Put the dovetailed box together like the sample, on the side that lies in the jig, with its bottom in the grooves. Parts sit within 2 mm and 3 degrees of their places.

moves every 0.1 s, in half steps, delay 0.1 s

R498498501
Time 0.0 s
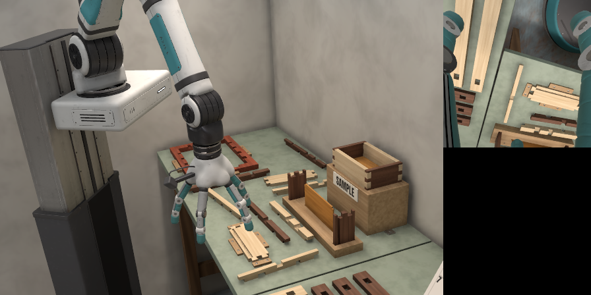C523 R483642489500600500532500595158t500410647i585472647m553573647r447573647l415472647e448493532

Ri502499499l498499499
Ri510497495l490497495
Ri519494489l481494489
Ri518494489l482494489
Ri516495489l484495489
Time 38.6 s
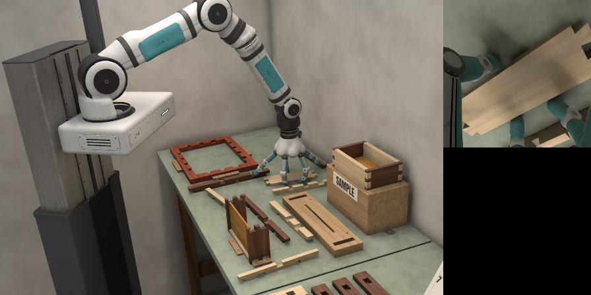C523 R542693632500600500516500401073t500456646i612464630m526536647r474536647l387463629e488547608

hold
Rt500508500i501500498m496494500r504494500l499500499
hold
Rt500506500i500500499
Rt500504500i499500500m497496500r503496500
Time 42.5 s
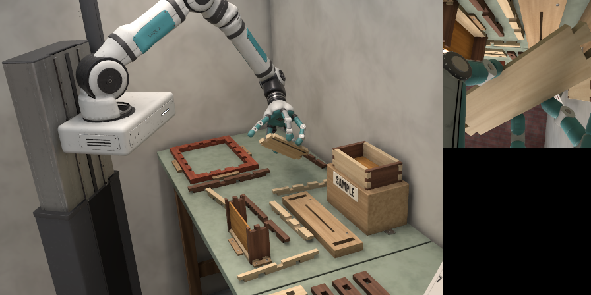C523 R536649600505558418573442463059t500462647i612464629m521531647r479531647l388464629e477534616

R485500480509512485500
R473502457520524470500
R462504438528536458500
R457504429534544453500
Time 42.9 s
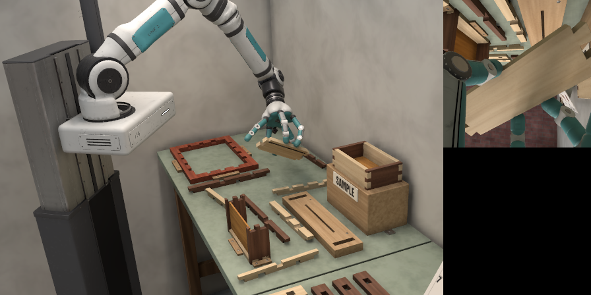C523 R533650594504564424559436450059t500462647i612464629m521531647r479531647l388464629e475527610

R455504426536552452500
R454504424537556454500
R454506424537558458500
R453506425536560463500
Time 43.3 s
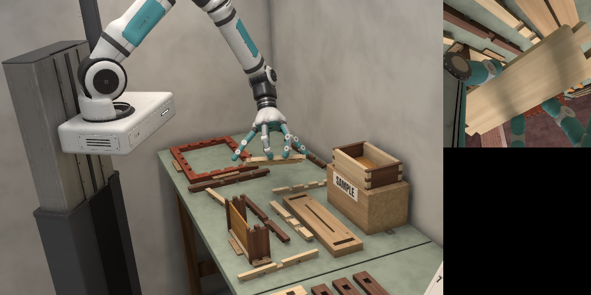C523 R523652579504581442510442419059t500462647i612464629m521531647r479531647l388464629e469513595

R453506425536564467500
R454506422535566470500
R454508422535568474500
R454508424534570479500
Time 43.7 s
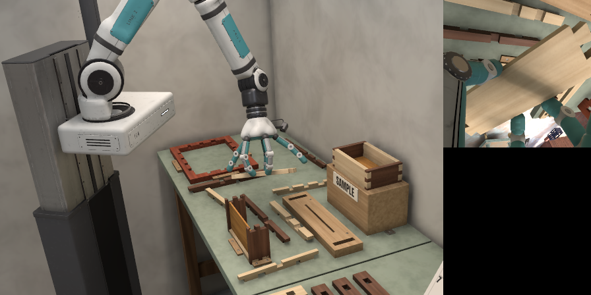C523 R513655563502593464457469415059t500462647i612464629m521531647r479531647l388464629e463506579

R454510424532570484500
R454514424532570488500
R455520426532568493500
R460524432528562495500
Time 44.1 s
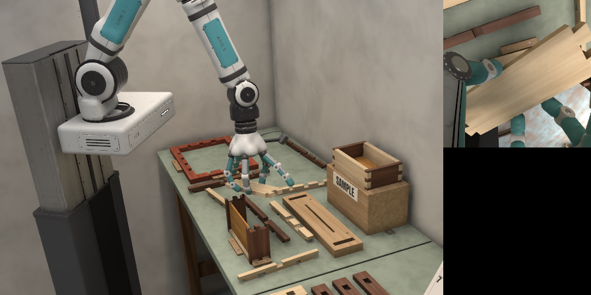C523 R504658547501599488416494446059t500462647i612464629m521531647r479531647l388464629e459505563

R473528457519540498500
R486530482509518501500
R496520495
hold
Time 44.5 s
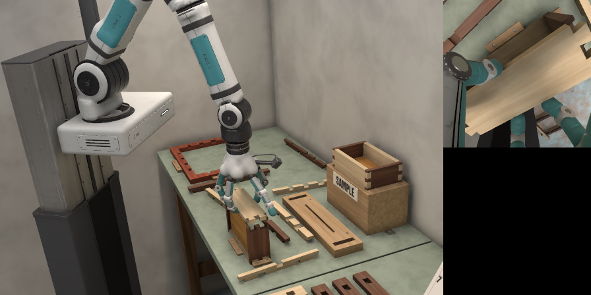C523 R499664540500600500405500468059t500462647i612464629m521531647r479531647l388464629e462508555

hold
R496498502
hold
R498500501500502500500
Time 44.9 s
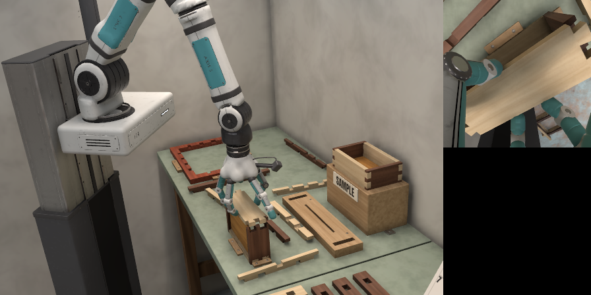C523 R499665540500600500405500468059t500462647i612464629m521531647r479531647l388464629e462508555

R500502500
R499502498
R497502499
R497504499
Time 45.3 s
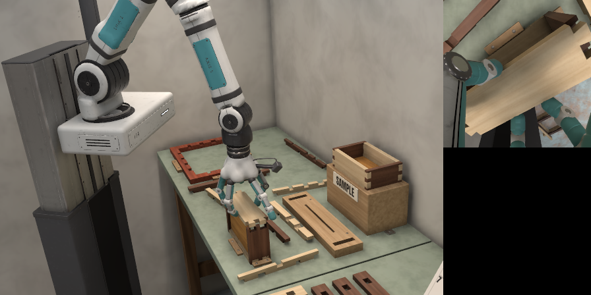C523 R500666540500600500405500469059t500462647i612464629m521531647r479531647l388464629e463509555

R498508501
R497510499
R497510499
R497508499
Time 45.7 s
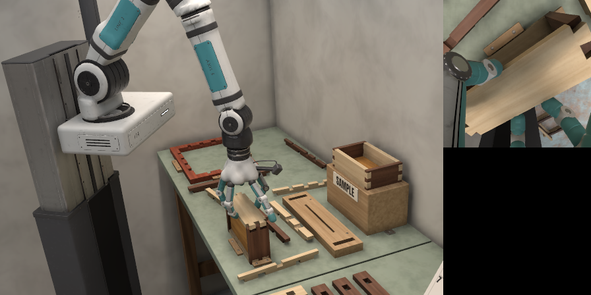C523 R499668540500600500405500469059t500462647i612464629m521531647r479531647l388464629e465511554

R498506501
hold
R497500499
hold
hold
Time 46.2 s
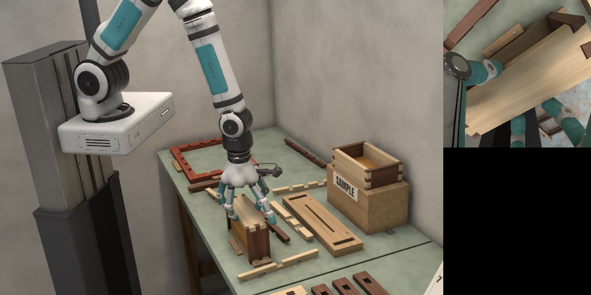C523 R500669540500600500405500469061t500461647i612464629m522531647r479531647l388464629e465511554

Rt500501500m500499500r499499500
R497498499r500499500
Rt500501500m501500500r500501500
Rt500500499
Rm501501500r499500500
Rt500499500r499500500
Rt500497500m502502500r498502500
Rt500494500m504505500r495506500
R498494501t500491499i501500500m506507499r494507499
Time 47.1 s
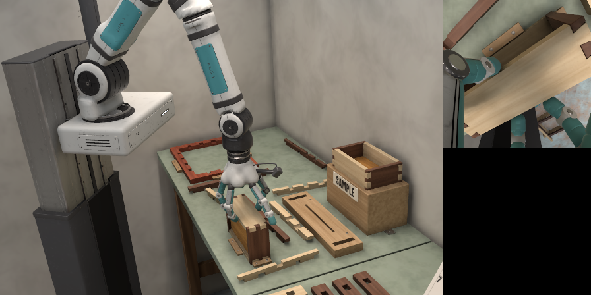C523 R499669540500600500405500469068t500457647i612464629m524534647r477534647l388464629e465511554

R498488501t500491499i500500501m507508499r493508499
R497474499t500490500i501500500m507508500r493508500l499500500
R497458499t500491500m506508500r493508500
R497432499
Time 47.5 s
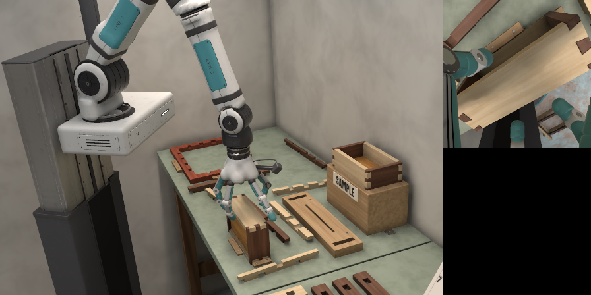C523 R499664540500600500405500469093t500445647i614463629m532543647r468544647l387463629e461508555

R497412499
R497404499
R497406499500500500500
R499422498i499500500
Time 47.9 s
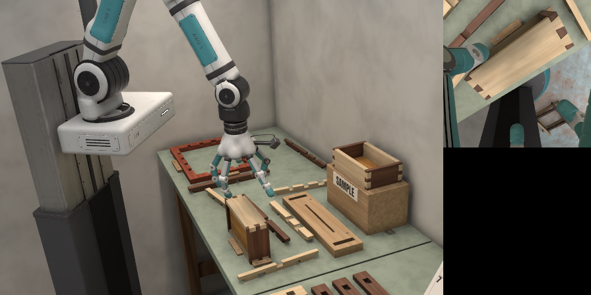C523 R499644540501600500405500469099t500442646i613463629m534546647r466547647l387463629e445498562

R500444500
R500470500
hold
hold
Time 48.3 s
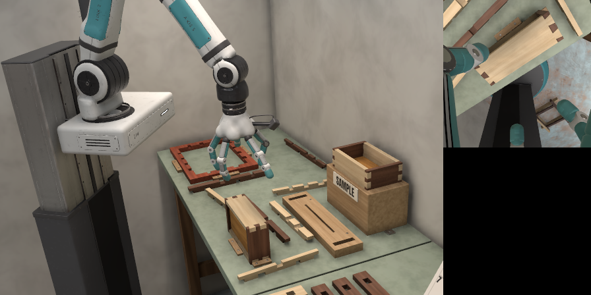C523 R500636540500600500405500469099t500442646i612464629m534546647r466547647l387463629e440495564

R497500499i500500501
hold
Ri500500501
hold
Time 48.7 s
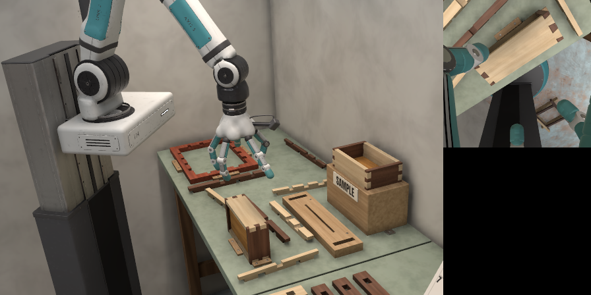C523 R500637540500600500405500469099t500442646i613463629m534546647r466547647l387463629e440495564

hold
Ri501500499
hold
Ri502499498
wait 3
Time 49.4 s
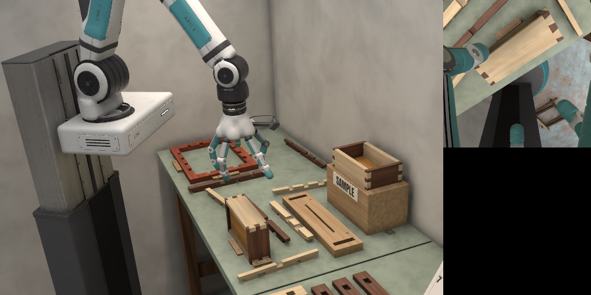C523 R500637540500600500405500469099t500442646i613463629m534546647r466547647l387463629e440495564

hold
hold
hold
hold
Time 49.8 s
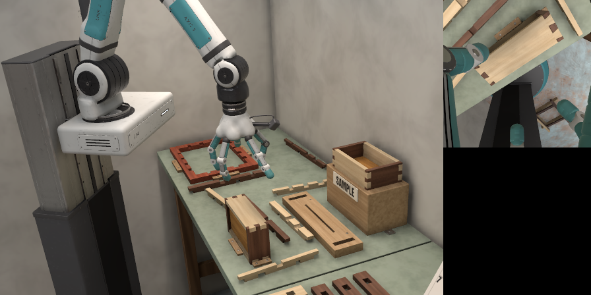C523 R500637540500600500405500469099t500442646i613463629m534546647r466547647l387463629e440495564

done
